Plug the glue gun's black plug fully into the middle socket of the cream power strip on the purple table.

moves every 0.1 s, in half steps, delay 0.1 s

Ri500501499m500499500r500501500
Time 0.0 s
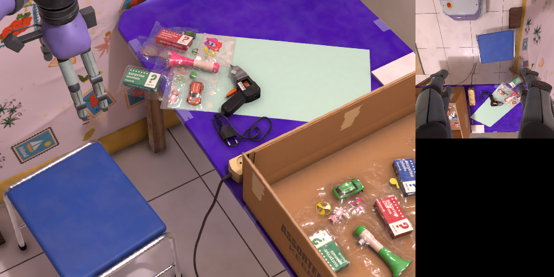C554 R446706424500600500449500586126t518426647i518574647m482574647r482426647e404637352

Ri500514493m500499499r500503500
Ri500517491r500518505
Ri500516492m500498500r500518505
Ri500511493m500496500r500519504
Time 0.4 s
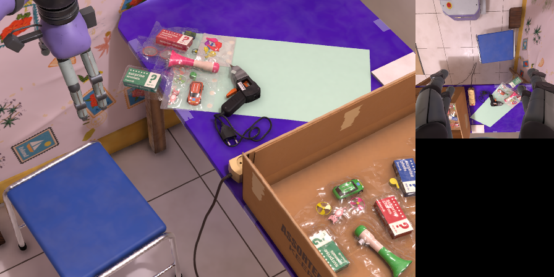C554 R446706424500600500449500586126t518426647i518586641m482572646r482435649e404637352

Ri500506496m500495500r500519502
Rm500495500r500519502
Rm500495500r500519500
Rm500494500r500519499
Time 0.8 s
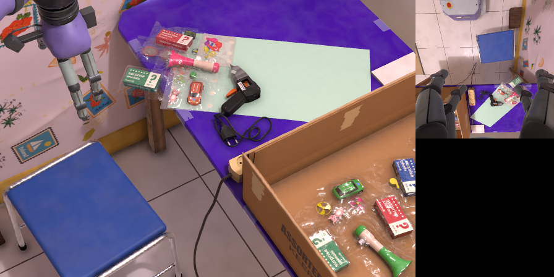C554 R446706424500600500449500586126t518426647i518594636m482566646r482458653e404637352

Rr500518498
Rr500518497
Rr500518496
Rr500517495
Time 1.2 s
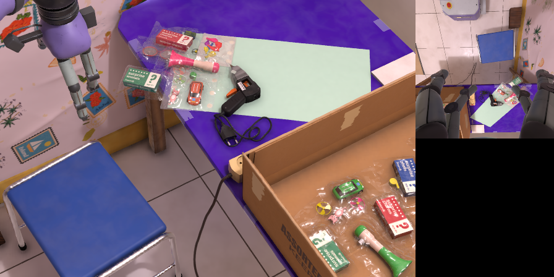C554 R446706424500600500449500586126t518426647i518594636m482561646r482479650e404637352

Rr500517494
R518522510504516500500r500514494
R546556523510542498500r500510494
R563580533512556497500r500507495
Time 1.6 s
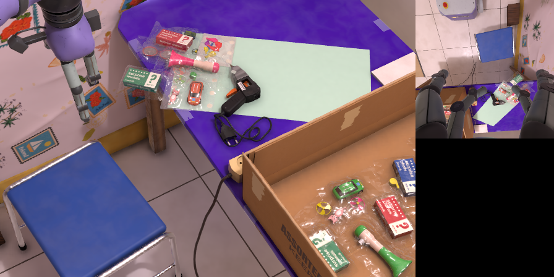C554 R449710425500600502458498591126t518426647i518594636m482561646r482498644e405637353

R565584536514560496500r500505495
R567584540515560493500r500505495
R567582542514560492500r500504495
R566582545511560491500t500499500r500503496
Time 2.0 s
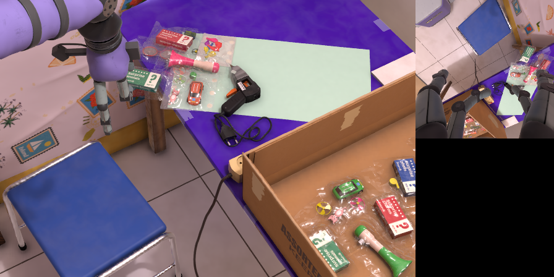C554 R464728434507599510502490599126t518426647i518594636m482561646r482505637e412642361

R570584547510560489500
R571584549509558487500
R571584549509560487500
R568586548509562485500
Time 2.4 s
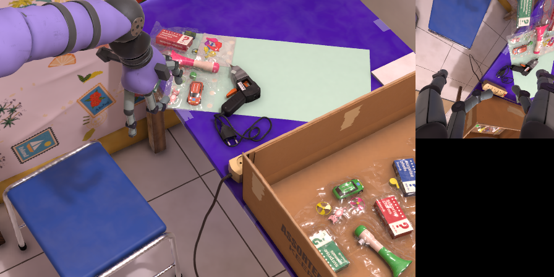C554 R479747444519598511544482588126t518425647i518594636m482561646r482507634e419651376

R565590547506562484500
R562588544503560483500
R558586542501556484500
R552580538501544488500
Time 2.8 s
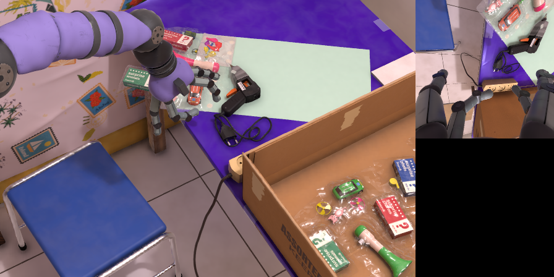C554 R493764452531595503574474562126t518425647i518594636m482561646r482507634e422669395

R545570530500528491500
R531546519499514494500
R512518508
R503502501502500499500
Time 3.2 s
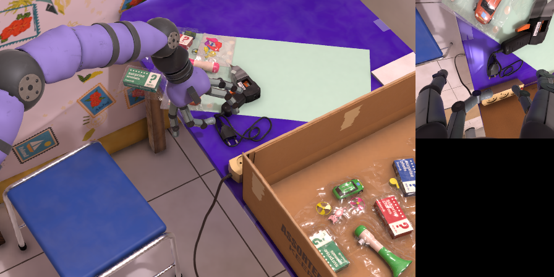C554 R503779459537593494585469543126t518425647i518594636m482561646r482507634e426689407

R498498501502500499500
hold
hold
R505512502
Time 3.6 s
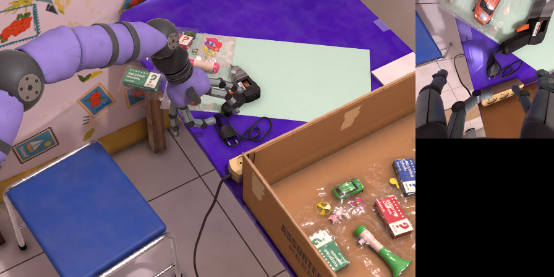C554 R503779459538592494585468543126t518425647i518594636m482561646r482507634e426689407

R511530506
R512542508
R510540508
R510534507
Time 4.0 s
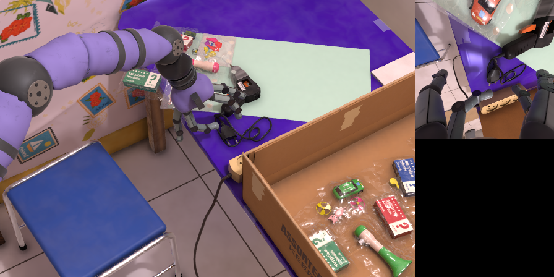C554 R505786460538593494585468543126t518425647i518594636m482561646r482507634e428694408

R506528504
R503520501
R500516500
R500516500
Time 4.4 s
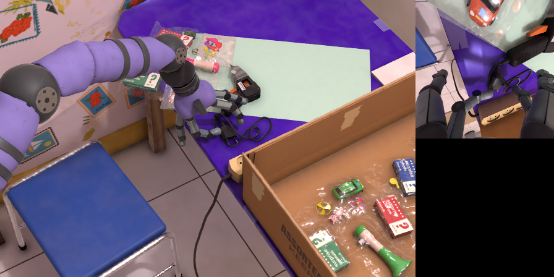C554 R506791461538592494585468543126t518425647i518594636m482561646r482507634e430699409

R500516500
R500516500
R500516500
R500512500
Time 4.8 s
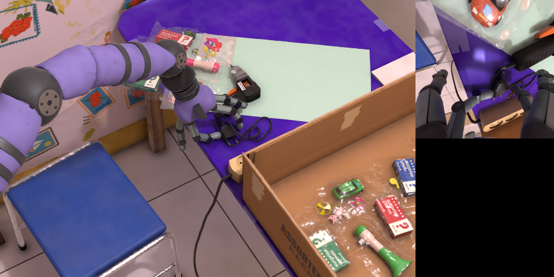C554 R506795461538592494585468543126t518425647i518594636m482561646r482507634e431702410

hold
hold
Rm500490501
Rm500483502
Rm500484501r500499501
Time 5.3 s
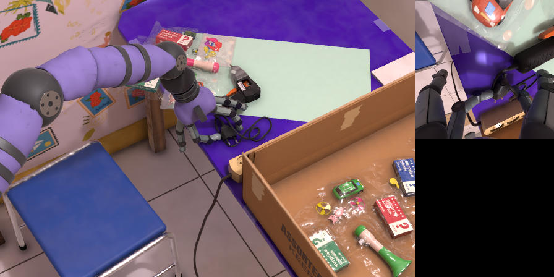C554 R506796461538592494585468543126t518425647i518594636m482560647r482507634e431703410

Rm500487500
Rm500486499r500499502
Rm500484499r500499502
Rt500499500m500482499
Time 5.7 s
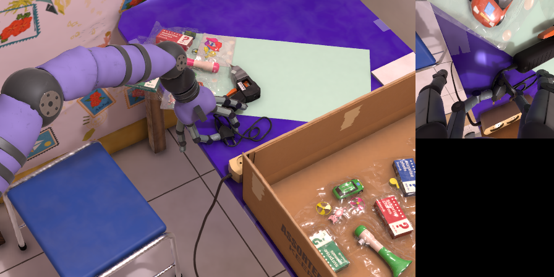C554 R506796461538592495584468543126t518425647i518594636m482546648r482506635e431703410

Rm500482499
Rr500502499
Rr500504498
hold
hold
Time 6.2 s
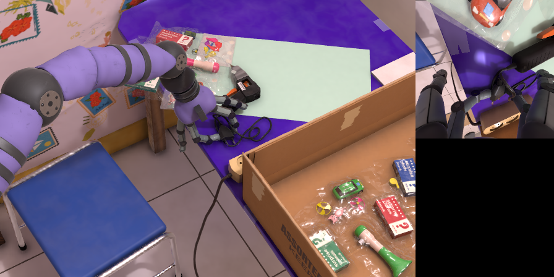C554 R506796461538592495584468543126t518424646i518594636m482544648r482505636e431702410

R499492498
R499480498
R500468500
R500466500
R500476500
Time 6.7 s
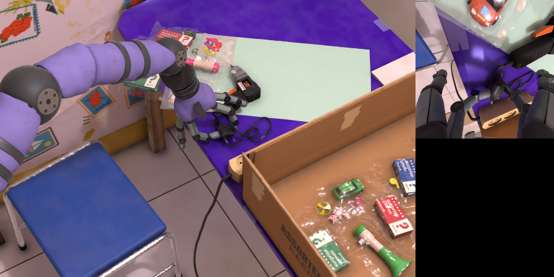C554 R506792461538592495585468543126t518424646i518594636m482543648r482504636e430700409

hold
hold
Ri500494504m500494498r500506496
Ri500483510m500493498r500510492
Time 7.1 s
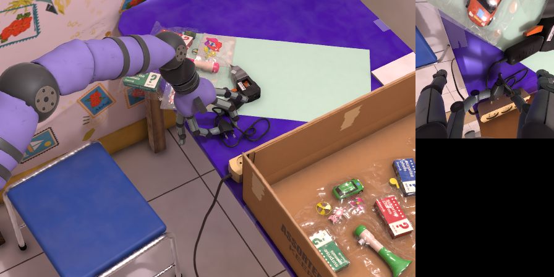C554 R506789461538593495585468543126t518424646i518594636m482543648r482504636e430698409

Ri500485509m500491499r500512491
Ri500485508m500487499r500513490
Ri500490504m500484499r500512491
Rr500509494
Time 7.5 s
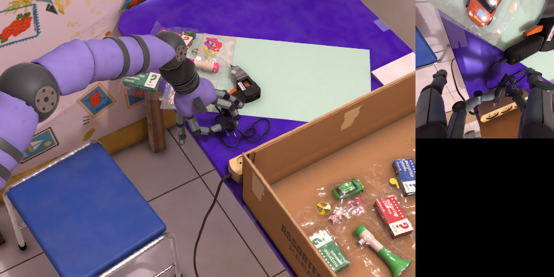C554 R506789461538592495585468543126t518424646i518579645m482546647r482510631e430698409

Ri500495501r500504500
Ri500495501r500500504
Rt500499500i500494501r500497506
hold
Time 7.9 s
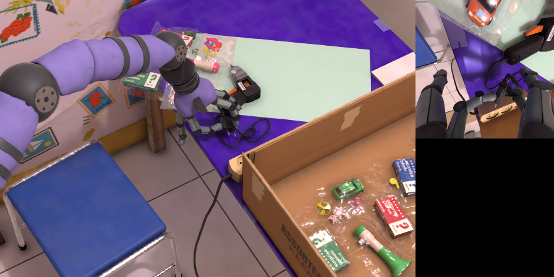C554 R506789461538592495585468543126t518424646i518571647m482546648r482512629e430698409

hold
hold
hold
R504482500521516512500
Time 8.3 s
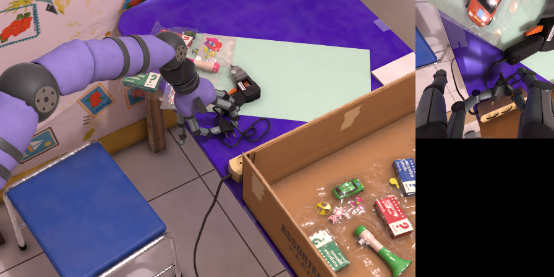C554 R506789461538592495585468543126t518423646i518567648m482544648r482505636e430698409

R509464500542534525500
R514454498551540525500
R513458499554538522500
R515460493556538516500
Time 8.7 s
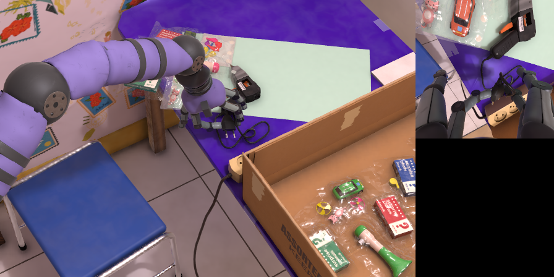C554 R507784462526596512595473517126t518423646i518567648m482544648r482505636e437689401

R516462491558536511500
R519466489560534506500
R524472485557532500500
R525484482548528498500
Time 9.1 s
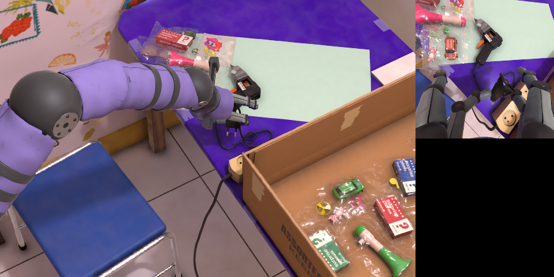C554 R512774461527583550596483476126t518423646i518567648m482544648r482505636e445676384

R524492480539522493500
R525496482537520490500
R532494479542524485500
R538492476548528480500e594616374
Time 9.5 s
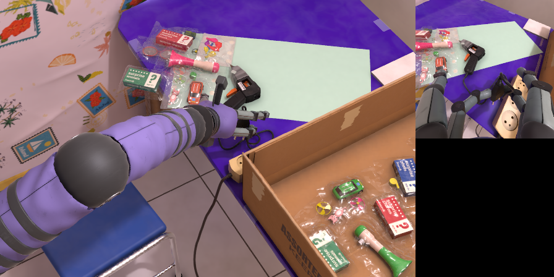C554 R518772457542563566588489454126t518423646i518567648m482544648r482505636e463678360

R537492475548526476500e571626400
R532496474543522474500
R525506473531518477500
R516514477523514483500
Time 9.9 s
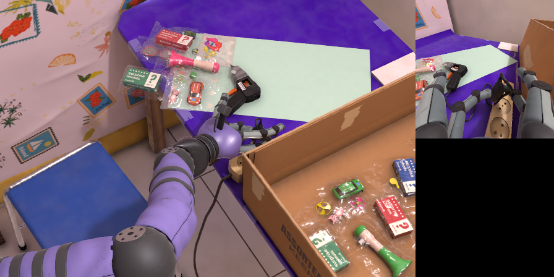C554 R526770451564531571576492435126t518423646i518567648m482544648r482505636e479703338

R509518485515508489500
R506520489509504491500
R502514495
hold
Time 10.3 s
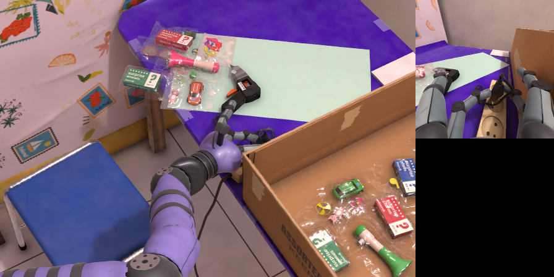C554 R529773447570519569571493430126t518423646i518567648m482544648r482505636e482716334

R498500501
hold
hold
R499504498503498501500
R498510496505496502500
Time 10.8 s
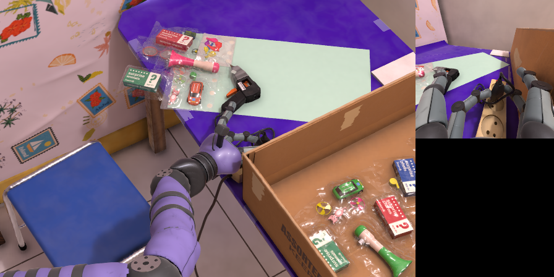C554 R529774447570519569571493430126t518423646i518567648m482544648r482505636e482717334

R500510496503496501500
R501508497
R500508500
R500508500
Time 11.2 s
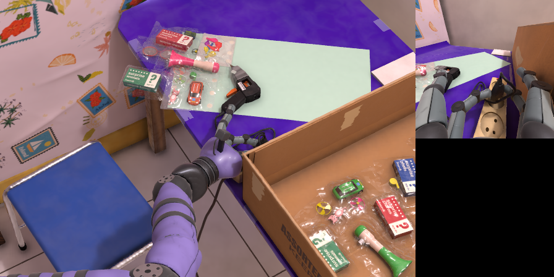C554 R528775447568518571573495432126t518423646i518567648m482544648r482505636e482720332

R500504500
hold
hold
R500506500
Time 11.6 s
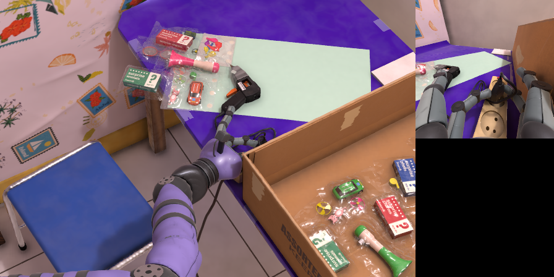C554 R528777447568518571573495432126t518423646i518567648m482544648r482505636e482720332

R500508500
hold
hold
hold
Ri500494500r500506493
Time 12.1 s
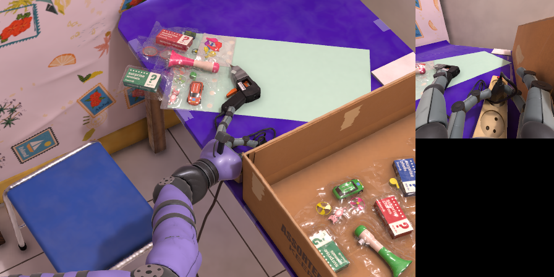C554 R528777447568518571573495432126t518423646i518567648m482544648r482505636e482721333

Rm500485498r500508492
Ri500494500r500510491
Ri500494500r500513490
Ri500494500r500512490
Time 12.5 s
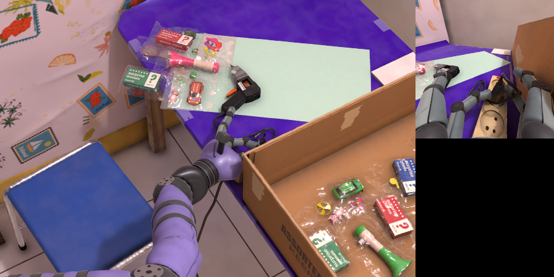C554 R529777447568518571573494432121t518423646i518560648m482543647r482506634e482721333

Ri500494500r500512490
hold
hold
hold
R498508501
